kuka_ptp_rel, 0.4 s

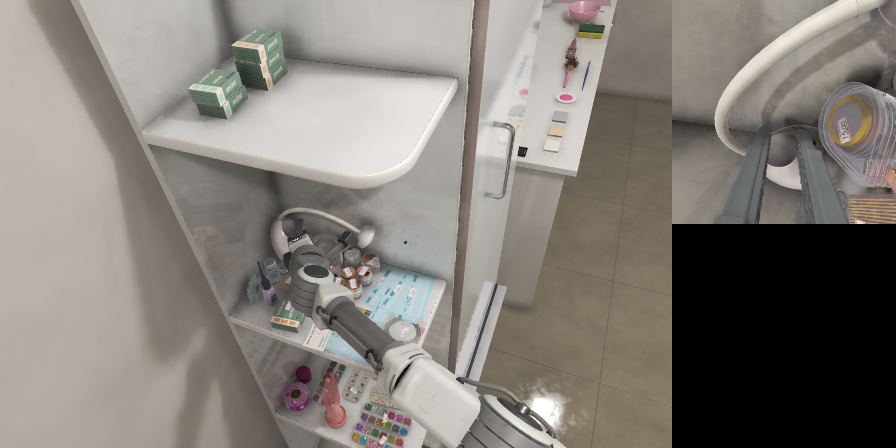R joints 142 -37 117 83 151 -28 145, 666 -203 92, 55 -75 -37, -42 14 -90, 23. Torso joints 122. Camera 226 356 792, 39 -60 -70, -89 -43 -12

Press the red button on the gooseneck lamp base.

PTP_REL {A1 0.69, A2 -1.05, A3 0.19, A4 0.16, A5 0.29, A6 1.02, A7 0.55}
